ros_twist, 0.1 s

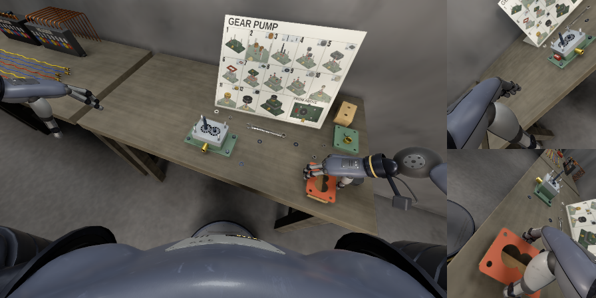R 316 -335 894, 0 0 -100, 38 93 0, 90, tips 15 -5 125, 24 100 125, 6 100 125, -10 41 62, -21 40 56. L 400 399 1093, 0 0 -100, -87 50 0, 96, tips 15 12 123, 21 -106 124, 4 -106 125, -13 -107 122, -28 -104 102. Base. Head 1 58. Camera 118 2 1411, 52 1 -85, 2 -100 0

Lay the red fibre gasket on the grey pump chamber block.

right_twist: {linear: {x: 0.000, y: 0.000, z: 0.000}, angular: {x: 0.00, y: 0.00, z: 0.00}}
right_gripper: {position: 0.075}
right_thumb: {thumb_x: 0.000, thumb_y: 0.000, thumb_z: 0.000}
right_index: {index_x: 0.000, index_y: 0.000, index_z: 0.000}
right_middle: {middle_x: 0.000, middle_y: 0.000, middle_z: 0.000}
right_ring: {ring_x: 0.000, ring_y: 0.000, ring_z: 0.000}
right_little: {little_x: 0.000, little_y: 0.000, little_z: 0.000}
left_twist: {linear: {x: 0.000, y: 0.000, z: 0.000}, angular: {x: 0.00, y: 0.00, z: 0.00}}
left_gripper: {position: 0.096}
left_thumb: {thumb_x: 0.000, thumb_y: 0.000, thumb_z: 0.000}
left_index: {index_x: 0.000, index_y: 0.000, index_z: 0.000}
left_middle: {middle_x: 0.000, middle_y: 0.000, middle_z: 0.000}
left_ring: {ring_x: 0.000, ring_y: 0.000, ring_z: 0.000}
left_little: {little_x: 0.000, little_y: 0.000, little_z: 0.000}
cmd_vel: {linear: {x: 0.000, y: 0.000}, angular: {z: 0.00}}
head: {pan: 0.00, tilt: 0.00}
